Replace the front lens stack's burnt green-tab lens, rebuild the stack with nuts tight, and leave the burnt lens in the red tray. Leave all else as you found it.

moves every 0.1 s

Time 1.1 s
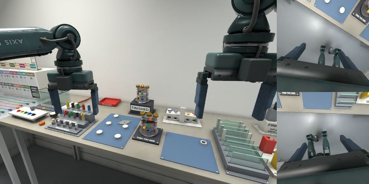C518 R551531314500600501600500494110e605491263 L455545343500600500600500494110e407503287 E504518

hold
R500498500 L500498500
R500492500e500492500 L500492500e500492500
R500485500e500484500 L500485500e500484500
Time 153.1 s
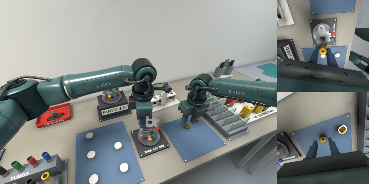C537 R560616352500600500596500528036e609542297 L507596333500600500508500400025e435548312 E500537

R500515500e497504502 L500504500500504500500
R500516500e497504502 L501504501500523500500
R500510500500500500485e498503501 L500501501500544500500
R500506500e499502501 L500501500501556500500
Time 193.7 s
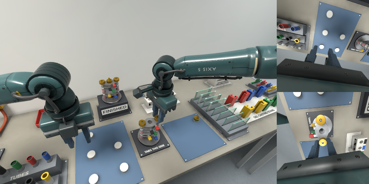C537 R522595340500600500461500592025e588523307 L460588307500600500593500536036e388539287 E500537

R500501499499558500510
R500501499499536499506
R500501499499514500500
hold
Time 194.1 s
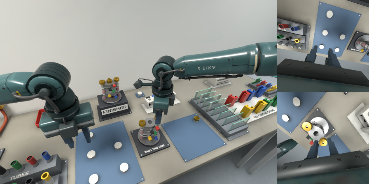C537 R522596340500600500514500599031e587520307 L460588307500600500593500536036e388539287 E500537

hold
hold
R500499501501475500500
R500499501501451500500
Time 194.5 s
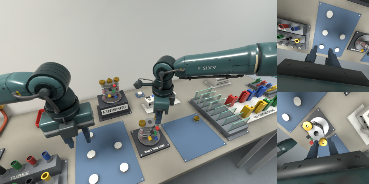C537 R522595340500600500502500600031e588521307 L460588307500600500593500536036e388539287 E500537

R500500500500440500500
R500500500500439500500
R500500500501438501500
R501500500501438501500e502503500
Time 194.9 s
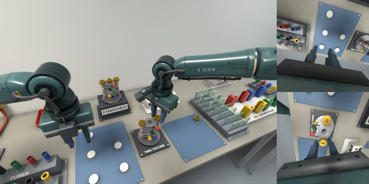C537 R522595340500600500424500565031e589524307 L460588307500600500593500536036e388539287 E500537

R500500500500438500500
R499500500500438500500
R500501500500438501500
R501500500501439501500
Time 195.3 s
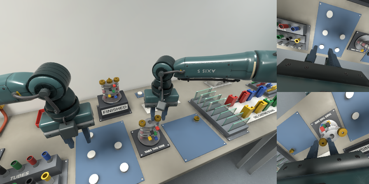C537 R522595340500600499402500482031e589526308 L460588307500600500593500536036e388539287 E500537

R500500500501439501500
R499500500500438500500
R500500500500438500500e501503500
R500500500500439501500
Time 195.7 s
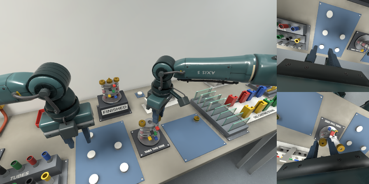C537 R522596340500600500452500412031e590529308 L460588307500600500593500536036e388539287 E500537

R500500500501439501500
R500500501501438500500
R500500500500438500500e500500500
R500500500500439500500
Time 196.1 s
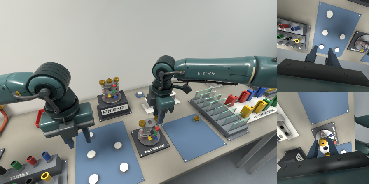C537 R522596340500600500538500408031e590530308 L460588307500600500593500536036e388539287 E500537

R500500500500438501500
R500500500500439501500
R500500500500438500500
R500500500501438500500
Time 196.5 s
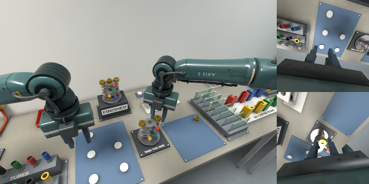C537 R522596340500600500596500472031e590532308 L460588307500600500593500536036e388539287 E500537

R500500500501438500500
R501500500500439500500e500500500
R500500500500439500500
R499500500500442501490
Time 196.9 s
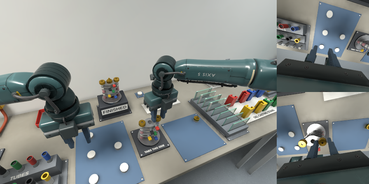C537 R522595340500600500582500557031e591533308 L460588307500600500593500536036e388539287 E500537

R500500500500463500500
R500500500500486500500
R500500500
R500500500500504500500
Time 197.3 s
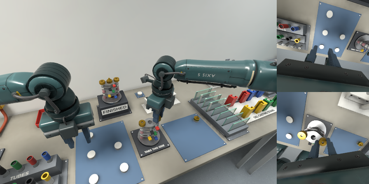C537 R522595340500600500559500580025e591534308 L460588307500600500593500536036e388539287 E500537

R500500500500525500500
R500500500500547500500
R500500500500559500500e499495500
R500500500500561500500
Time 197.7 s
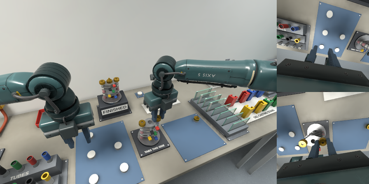C537 R522596340500600500593500537025e591533308 L460588307500600500593500536036e388539287 E500537

R500500500499562499500
R501500500499562499500
R501500500500562500500
R501500500500562499500e498493500
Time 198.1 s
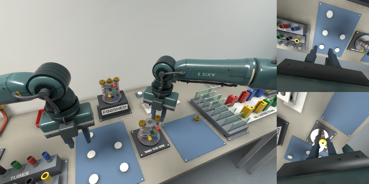C537 R522596340500600500587500450025e591532308 L460588307500600500593500536036e388539287 E500537

R501500500500561499500
R501500500500562499500
R501500500499561499500
R501500500499562499500
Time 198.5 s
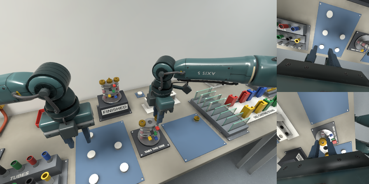C537 R522595340500600500516500401025e590530308 L460588307500600500593500536036e388539287 E500537

R501500500499562499500
R501500499499562499500e498494500
R501500499499562500500
R501501499499561500500
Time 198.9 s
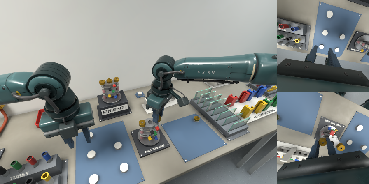C537 R522596340500600500433500426025e590528308 L460588307500600500593500536036e388539287 E500537

R501501499499561499500
R501501499499562499500
R501501499499562499500e499492499
R501501499499562499500
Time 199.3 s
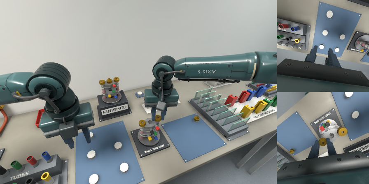C537 R522596340500600500400500505025e589526307 L460588307500600500593500536036e388539287 E500537

R501501499499561499500
R500501499499561499500
R500501499499562499500
R500501499499562499500e497491499
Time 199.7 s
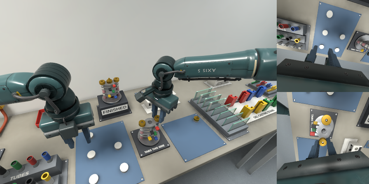C537 R522596340500600500442500581025e588524307 L460588307500600500593500536036e388539287 E500537

R500501499499561500500
R500501499499557500510
R500501499499537500506
hold
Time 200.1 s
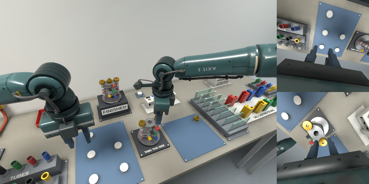C537 R522596340500600500512500599035e588521307 L460588307500600500593500536036e388539287 E500537

R500499500500503500500
hold
hold
hold
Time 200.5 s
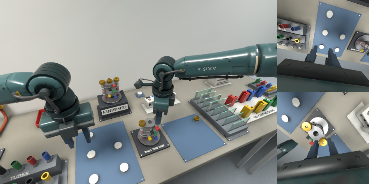C537 R522596340500600500515500599031e588521307 L460588307500600500593500536036e388539287 E500537

R500500501500475500500
R500500500500450500500
R500500500500439500500
R500500500500438501500
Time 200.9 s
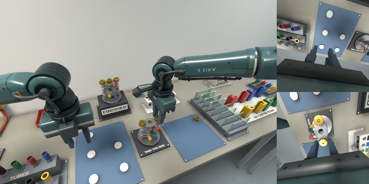C537 R522596340500600500450500587031e588523307 L460588307500600500593500536036e388539287 E500537

R500500500500438501500e502504500
R500500501501438501500
R500500500501438500500
R500500500501438500500
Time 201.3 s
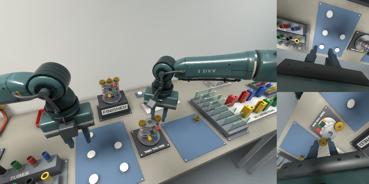C537 R522596340500600500401500515031e589525307 L460588307500600500593500536036e388539287 E500537

R500500500500438500500
R500500500500439501500
R500500500500439501500e501502500
R500500500501438501500
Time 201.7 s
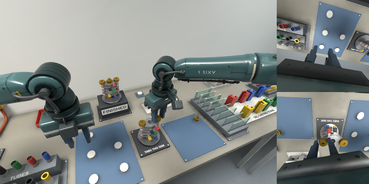C537 R522596340500600500426500432031e590528308 L460588307500600500593500536036e388539287 E500537

R500500500501438500500
R500500500500438500500
R500500500500438500500
R500500500500439501500
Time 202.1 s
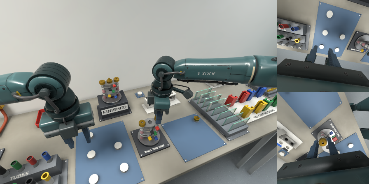C537 R522596340500600500507500400031e590530308 L460588307500600500593500536036e388539287 E500537

R500500500500438501500
R500500500500438500500e500501500
R500501500501438500500
R500500500501439501500
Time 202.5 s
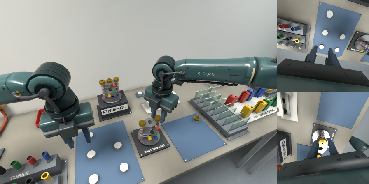C537 R522596340500600501582500443031e590531308 L460588307500600500593500536036e388539287 E500537

R500500500500438501500
R500500500500438500500
R500500500500438500500e498500501
R500500500500438500500
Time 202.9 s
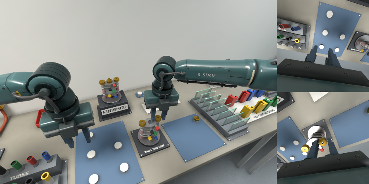C537 R522596340500600500596500528031e591533308 L460588307500600500593500536036e388539287 E500537

R500500500501438500500
R500500500501442500490
R500500500500464500500
R500500500500486500500
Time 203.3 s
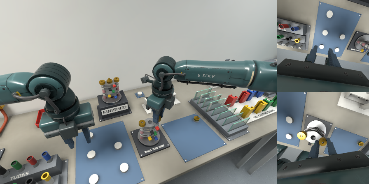C537 R522596340500600500559500581025e591534308 L460588307500600500593500536036e388539287 E500537

hold
R500500500500504500500
R500500500500525500500
R500500500500548500500
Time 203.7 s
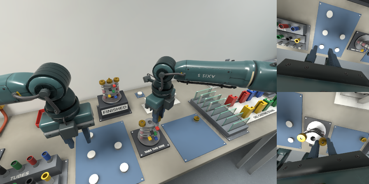C537 R522596340500600500576500565025e591534308 L460588307500600500593500536036e388539287 E500537

R500500500499559500500e499495500
R500500501499561500500
R500500501500562500500
R501500501500562499500
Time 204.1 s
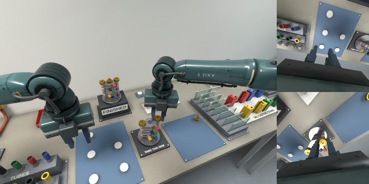C537 R522596340500600500599500483025e590532308 L460588307500600500593500536036e388539287 E500537

R501500501500562499500
R501500501500562499500e499496500
R501500501500562499500
R501500500500562499500
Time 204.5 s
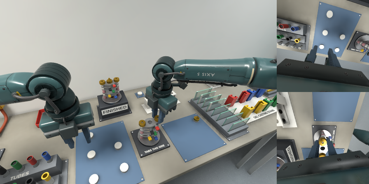C537 R522596340500600500548500413025e590531308 L460588307500600500593500536036e388539287 E500537

R502501500500562499500e500493499
R502501500499562500500
R502501500499562499500
R502501499499562499500
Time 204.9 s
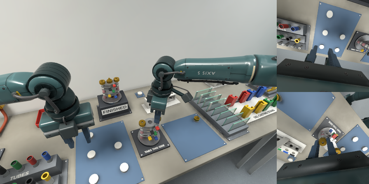C537 R522596340500600500462500407025e590529308 L460588307500600500593500536036e388539287 E500537

R502501499499562499500
R502501499499562499500
R501501499499562499500e497492500
R501501499499561499500
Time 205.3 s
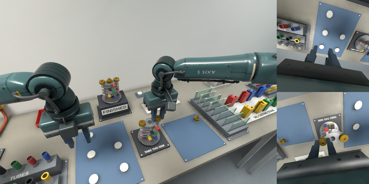C537 R522596340500600500404500472025e589527308 L460588307500600500593500536036e388539287 E500537

R501501498499561499500
R501501498499562499500
R501501498499562499500
R500501498499562499500
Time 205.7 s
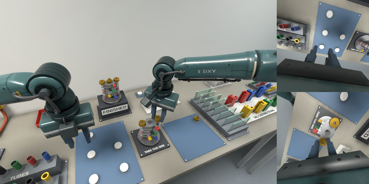C537 R522596340500600501418499557025e589525307 L460588307500600500593500536036e388539287 E500537

R500501498499562500500
R500501499499561500500e498492499
R500501499499561500500
R500501499499558499510
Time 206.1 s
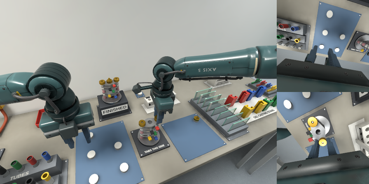C537 R522596340500600501492499600025e588522307 L460588307500600500593500536036e388539287 E500537

R500501499499537499506
R500501499499514500500
hold
hold
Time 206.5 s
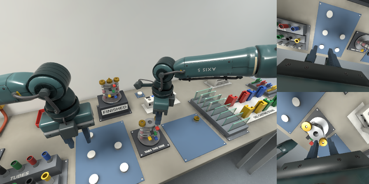C537 R522596340500600500515500599031e588522307 L460588307500600500593500536036e388539287 E500537

R500500500500500500500
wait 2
R500499501500477500500
R500499501500454500500
R500500500500444500500
